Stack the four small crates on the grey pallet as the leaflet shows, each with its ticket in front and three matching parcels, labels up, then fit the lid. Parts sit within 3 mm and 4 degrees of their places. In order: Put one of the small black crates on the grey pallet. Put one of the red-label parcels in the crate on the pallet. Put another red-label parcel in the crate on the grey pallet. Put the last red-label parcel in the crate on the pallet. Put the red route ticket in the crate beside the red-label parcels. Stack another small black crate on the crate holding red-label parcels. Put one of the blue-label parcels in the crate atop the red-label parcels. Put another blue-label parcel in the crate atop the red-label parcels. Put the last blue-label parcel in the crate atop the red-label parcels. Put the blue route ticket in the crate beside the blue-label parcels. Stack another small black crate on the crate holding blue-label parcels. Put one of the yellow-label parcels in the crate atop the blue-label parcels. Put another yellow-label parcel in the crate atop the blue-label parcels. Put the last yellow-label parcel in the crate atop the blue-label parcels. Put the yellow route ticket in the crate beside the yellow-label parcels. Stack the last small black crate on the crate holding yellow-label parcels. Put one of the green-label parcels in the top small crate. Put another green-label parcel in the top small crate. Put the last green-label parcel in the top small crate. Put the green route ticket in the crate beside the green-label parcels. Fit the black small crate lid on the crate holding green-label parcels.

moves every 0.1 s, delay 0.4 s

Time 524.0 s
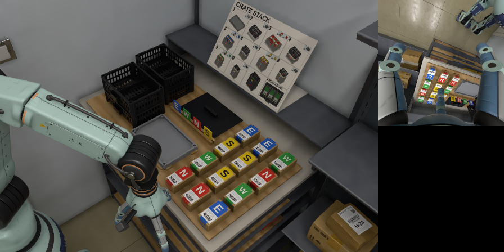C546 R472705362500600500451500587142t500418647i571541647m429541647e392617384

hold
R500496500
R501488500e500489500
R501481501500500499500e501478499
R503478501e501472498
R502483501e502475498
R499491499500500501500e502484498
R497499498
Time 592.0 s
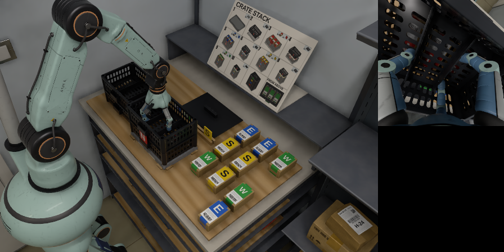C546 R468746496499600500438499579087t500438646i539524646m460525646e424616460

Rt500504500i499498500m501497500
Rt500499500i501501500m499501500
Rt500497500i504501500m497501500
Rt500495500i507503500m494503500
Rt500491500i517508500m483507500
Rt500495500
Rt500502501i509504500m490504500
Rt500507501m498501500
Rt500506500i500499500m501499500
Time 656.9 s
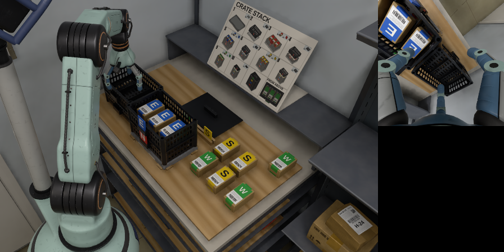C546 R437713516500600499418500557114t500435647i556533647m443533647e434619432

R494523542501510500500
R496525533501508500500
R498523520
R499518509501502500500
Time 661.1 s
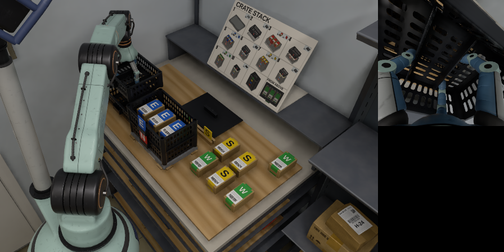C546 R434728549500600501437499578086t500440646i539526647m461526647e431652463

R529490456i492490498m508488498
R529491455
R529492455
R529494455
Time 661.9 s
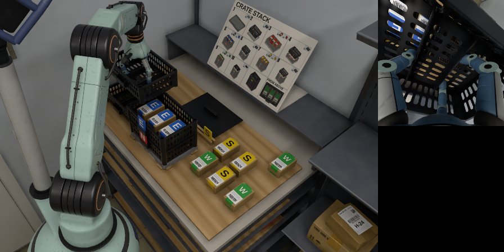C546 R451710522500600501437499578085t500440647i537527646m463527646e439624438

R515526478
R508534488
R503530495
R501520499
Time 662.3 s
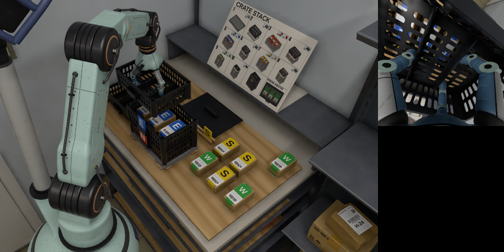C546 R464709503501600502438499578085t500440647i537527646m463527646e442615424

R500508500i494489498m507487498
hold
hold
hold
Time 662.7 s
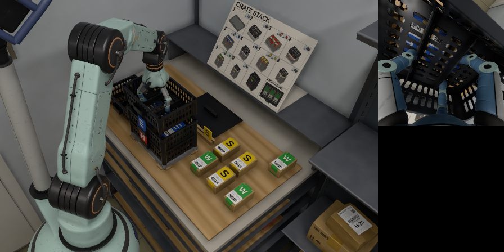C546 R468722497501600501438500578085t500440647i537527646m463527646e444616424

hold
R500501500
R500503499500500501500
R501505499
R501505500499501501500i495488499m506487498
R501505500
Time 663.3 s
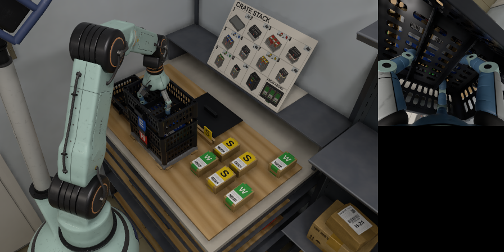C546 R468724497501600501438500578085t500440647i537526646m463527646e445616425

R500505500500500500500
R500505499
hold
R500500500
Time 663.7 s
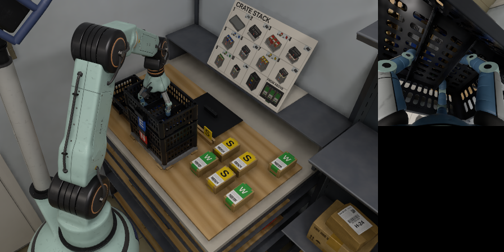C546 R468726496499600500438499579085t500440647i537526646m463526646e445617426

hold
hold
R500500500t500513500i495493499m506492499
Rt500505500i498497500m502496500
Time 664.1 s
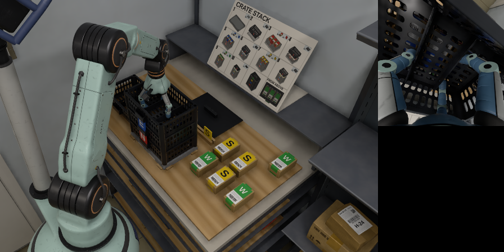C546 R468728496499600500438499579085t500440647i537526646m463526646e446618426

Rt500499500i501500500m499500500
Rt500497500i503501500m497501500
Rt500496500i505502500m495502500
Rt500490500i518507500m482507500
Rt500493500i518506500m481506500
Rt500499500i512504500m488503500
Rt500506500i504500500
Ri500499500
Rt500504500
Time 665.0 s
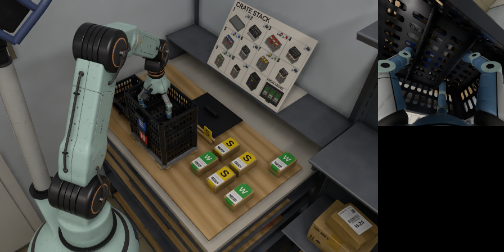C546 R468728496499600500438499579105t500431647i547531647m452531647e446618426

R500494500
R500485500
R500470500
R500458499
R501453498
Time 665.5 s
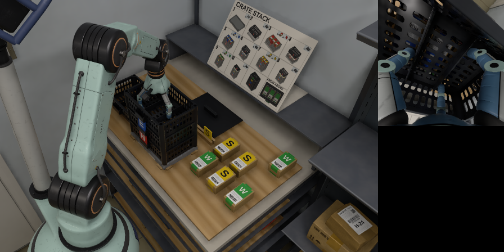C546 R468728496499600500438499579112t500436647i555532647m445533647e446618426

R504453495
R513462488
R522473480
R530489472
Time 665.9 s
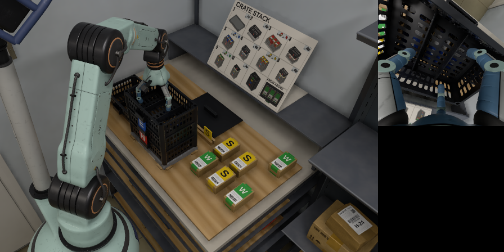C546 R468716496500600501438499579112t500436647i555532647m445533647e444615422

R535504468
R537512466
R538514465
R539515464
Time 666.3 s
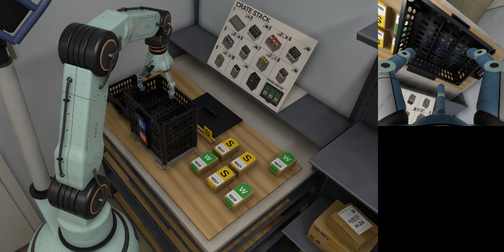C546 R474700491500600501438499579112t500436647i555532647m445533647e443611413

R538517464
R533523469
R527529475
R524536479500499499500
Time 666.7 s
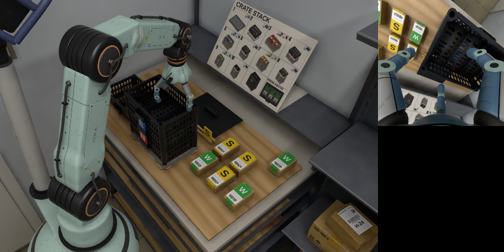C546 R489703477499600501438499579112t500436647i555532647m445533647e446610407

R524543479
R524546478
R524546478
R522545479
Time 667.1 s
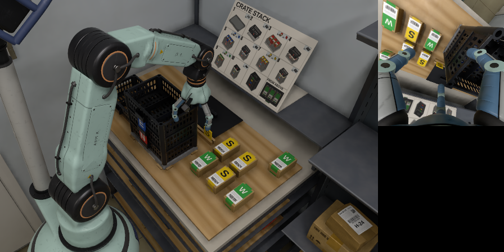C546 R504713463499600501438499579112t500436647i555532647m445533647e451610406

R522547480
R521546481
R518543483
R512533489
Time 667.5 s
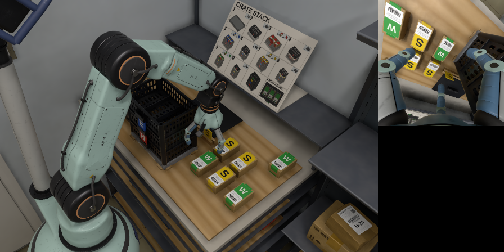C546 R514732454499600501438499578112t500436647i555532647m445533647e461615410

R506522495
R502510498
hold
R500500500
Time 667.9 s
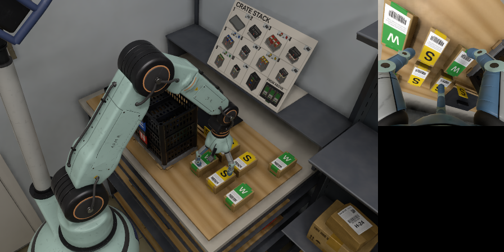C546 R523751445499600501438499578112t500436647i555532647m445533647e474624413

hold
hold
Rt500509500i491495500m509494500
Rt500511500i490494500m510494500
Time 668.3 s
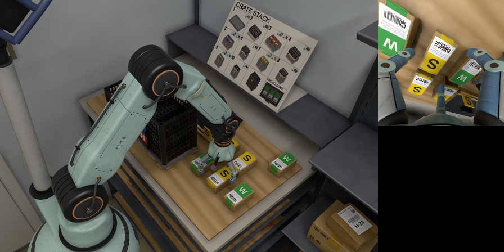C546 R524757444500600501438499578112t500436647i555532647m445533647e478627414

Rm509494500
Rt500505500
Rt500496500i497498500m503498500
Rt500496500i499499500m501500500
Rt500501500
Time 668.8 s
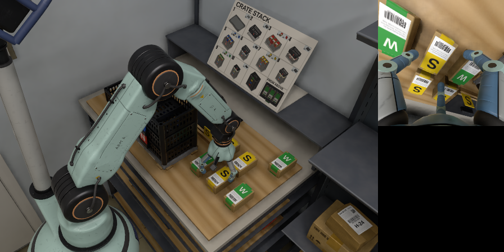C546 R524757444500600501438499578094t500445647i548528647m452528647e478627415

Rt500502500i497498500m503498500
Rt500508500i491495499m509495499
Rt500502500i498499500m502499500
Ri503502500m497502500
hold
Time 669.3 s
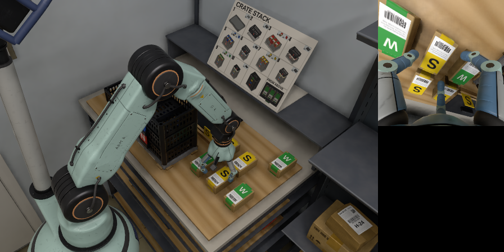C546 R524757444500600501438499578090t500444647i545526647m455526647e478627415

Rm496502500
hold
hold
R499504499499500499500
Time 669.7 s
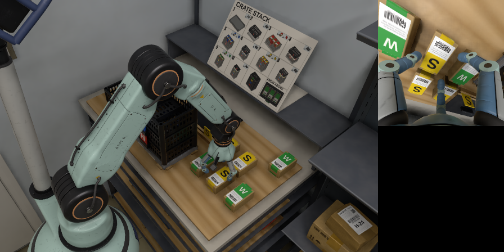C546 R524757444500600501438499578081t500449647i541524647m459524647e478627415

R499509498
R500514499
R500517499
R500514500
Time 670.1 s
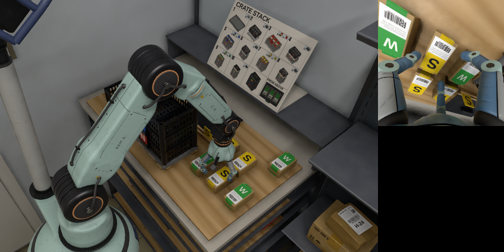C546 R524757444500600500438500578087t500448647i545526647m455526647e478627415

R500509500
R500504500
hold
hold
